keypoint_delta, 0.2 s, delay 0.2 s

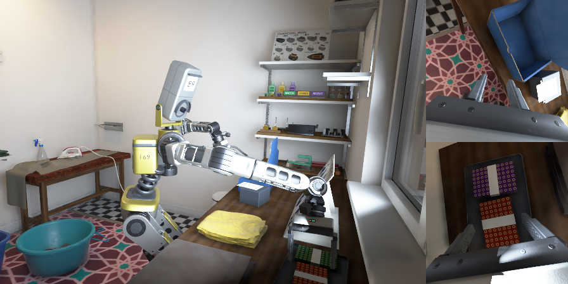R 290 441 705, -13 88 -45, -92 5 38, 102. L 95 354 1574, 42 90 -7, 42 -26 -87, 44. Base. Camera 507, 0 16 99, 100 -3 0

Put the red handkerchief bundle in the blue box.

R500539500498500499499500502 L500500500 B500500500
